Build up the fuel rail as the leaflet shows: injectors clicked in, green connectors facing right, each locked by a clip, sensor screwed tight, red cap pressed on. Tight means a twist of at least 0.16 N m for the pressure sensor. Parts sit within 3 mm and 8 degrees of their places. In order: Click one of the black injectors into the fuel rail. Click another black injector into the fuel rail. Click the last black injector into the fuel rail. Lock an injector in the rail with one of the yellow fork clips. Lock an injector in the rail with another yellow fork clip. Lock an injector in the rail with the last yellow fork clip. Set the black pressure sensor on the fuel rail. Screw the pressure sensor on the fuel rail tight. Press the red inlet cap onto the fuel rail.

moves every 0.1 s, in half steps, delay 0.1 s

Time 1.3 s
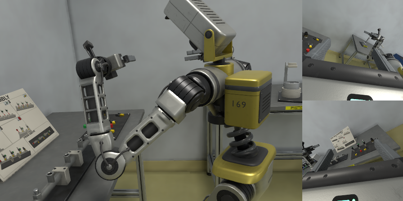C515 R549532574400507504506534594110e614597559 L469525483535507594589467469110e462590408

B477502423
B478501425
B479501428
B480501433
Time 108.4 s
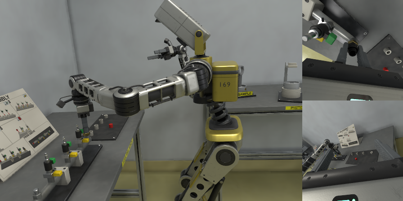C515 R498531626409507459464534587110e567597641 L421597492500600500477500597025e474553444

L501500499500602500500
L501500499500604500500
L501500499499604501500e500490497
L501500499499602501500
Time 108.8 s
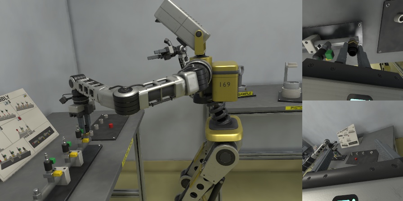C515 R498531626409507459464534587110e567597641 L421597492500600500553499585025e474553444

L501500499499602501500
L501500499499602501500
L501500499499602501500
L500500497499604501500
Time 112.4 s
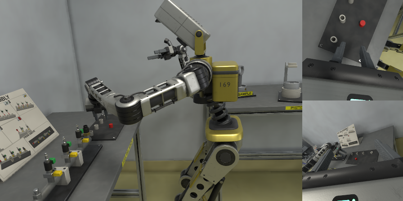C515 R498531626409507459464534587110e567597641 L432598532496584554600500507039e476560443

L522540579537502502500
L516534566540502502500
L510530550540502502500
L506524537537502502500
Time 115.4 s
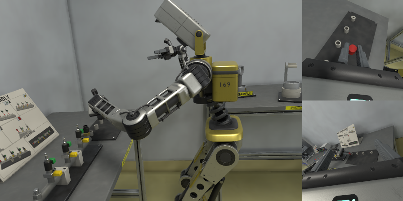C515 R498531626409507459464534587110e567597641 L431597544491554584599500511020e482573441

L466458407501488501500
L466462404501488501500
L469464402501488499500
L471468400501486499500
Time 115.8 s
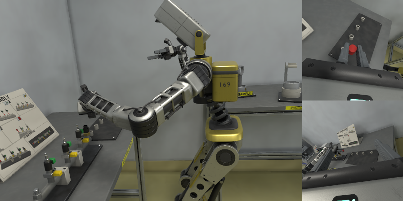C515 R498531626409507459464534587110e567597641 L422586521482553583598501521020e488567430

L472472399500484500500
L475472399500484500500
L477472398500484500500
L477476395500482500500
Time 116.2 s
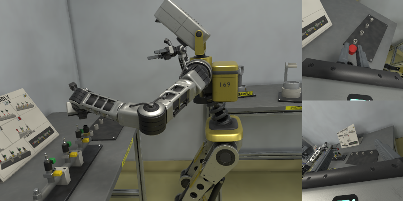C515 R498531626409507459464534587110e567597641 L417579498473552581595500532020e495561421

L478480394500482500500
L481480394500480500500
L484482394500480500500
L485484393500480500500
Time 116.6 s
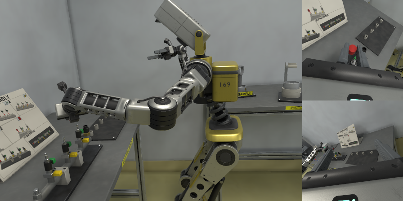C515 R498531626409507459464534587110e567597641 L412574474462552576589500545020e503555415

L484488391499478499500
L486490390497476500500
L490496392499476501500
L491498390500476500500
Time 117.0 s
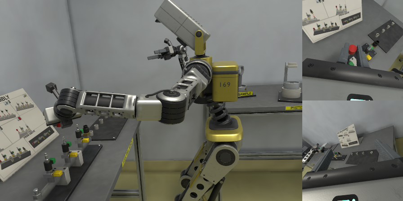C515 R498531626409507459464534587110e567597641 L410571450450553568580500559020e509550412

L493502389500474500500
L493508389500472500500
L496516389499472499500
L497526391499472499500
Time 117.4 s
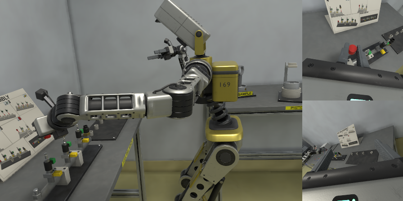C515 R498531626409507459464534587110e567597641 L408571425437553557567500574020e513546410

L498542398499472499500
L497554409499470499500
L497562430499468499500
L499564453500468500500
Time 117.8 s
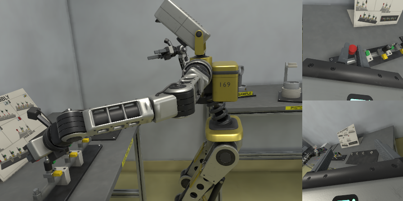C515 R498531626409507459464534587110e567597641 L408580403427554542550500587020e514546410

L499558474500474500500
L499546487499480499500
L500524497499488499500
hold
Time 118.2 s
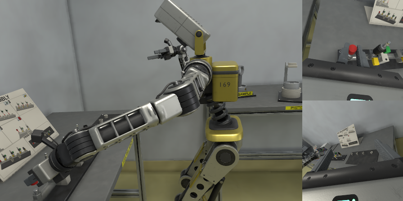C515 R498531626409507459464534587110e567597641 L408593396420554526531500595020e516544409

L500500500
hold
hold
L501508501
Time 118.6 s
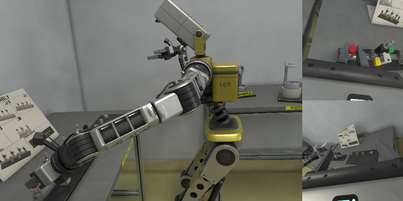C515 R498531626409507459464534587110e567597641 L408594396420555525529500596020e516544409

L501516501
L500518500
L500516500
L500518500
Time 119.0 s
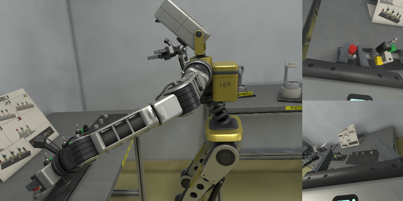C515 R498531626409507459464534587110e567597641 L408596396420555525529500596020e516545409

L500518500
L499520501
L500516500
L500520500
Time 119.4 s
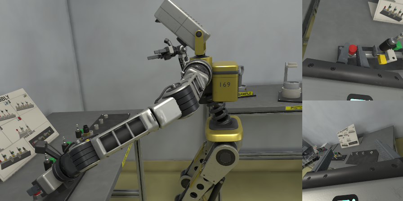C515 R498531626409507459464534587110e567597641 L408599396420554525529500596020e515547409

L500524500
hold
hold
L499512501
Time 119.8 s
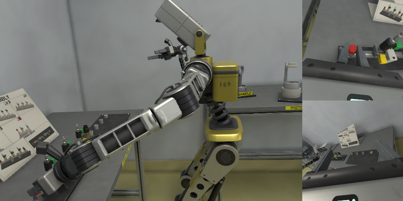C515 R499532626409507459464534587110e567597641 L408599396419553525529500596020e515547409

L499504501499500496518
L499502501
hold
L500496500
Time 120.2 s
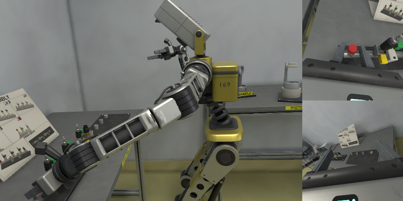C515 R498531626409507459464534587110e567597641 L408600396420555525529500596038e515547409

L501494499500500500512
L512484495
L524468494
L541446495e542446490
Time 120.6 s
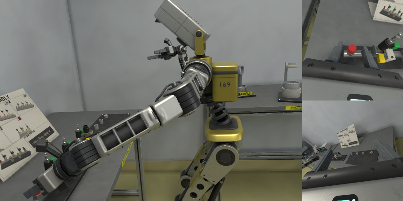C515 R498531626409507459464534587110e567597641 L410597395420555525529500596050e516545409

L554428501e557430492
L562418510e565420498
L564418521e568418507
L561418526
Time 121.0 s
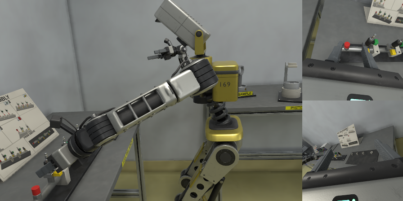C515 R498531626409507459464534587110e567597641 L422581397420555524529500596050e528530408

L556424530
L546438528
L533454522
L516476512
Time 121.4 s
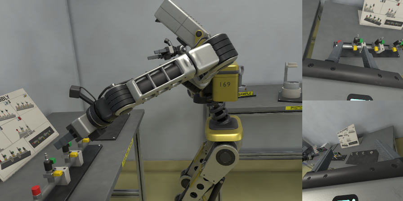C515 R498531626409507459464534587110e567597641 L432567402420555524529500596050e541515412

L505492503
L500500500
hold
hold
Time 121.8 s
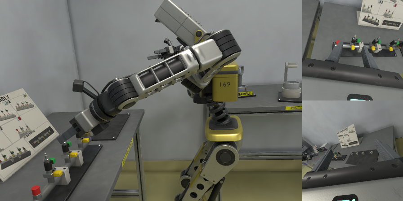C515 R498531626409507459464534587110e567597641 L434564404420555524529500596050e544513413

hold
hold
hold
hold
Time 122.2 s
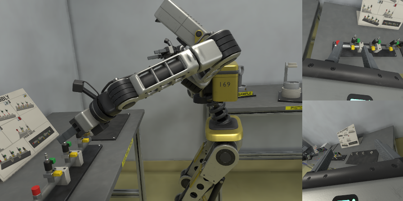C515 R498531626409507459464534587110e567597641 L434564404420555525529500596050e544513413

hold
hold
hold
hold
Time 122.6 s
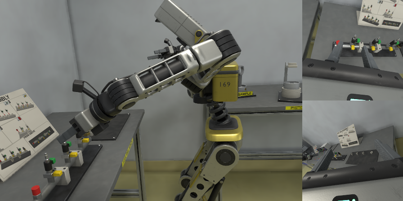C515 R498531626409507459464534587110e567597641 L434564404420555525529500596050e544513413

done
